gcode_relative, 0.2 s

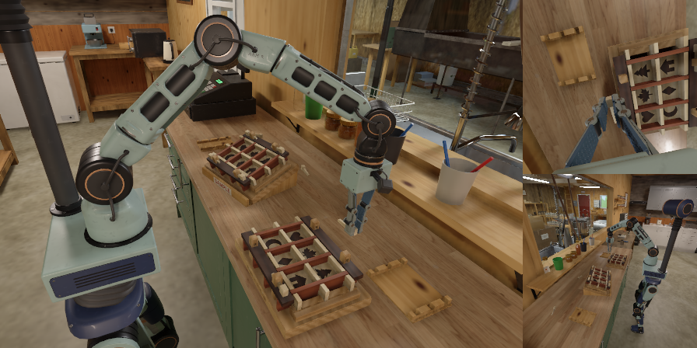R 562 -201 147, 0 1 -100, -100 -3 0, 13. Base. Camera 78 -686 650, 37 79 -49, 91 -41 2

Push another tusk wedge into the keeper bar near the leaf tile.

G91 G1 X-16.0 Y-44.7 Z-0.2 A-0.3 B-0.3 C-1.0 S6.1
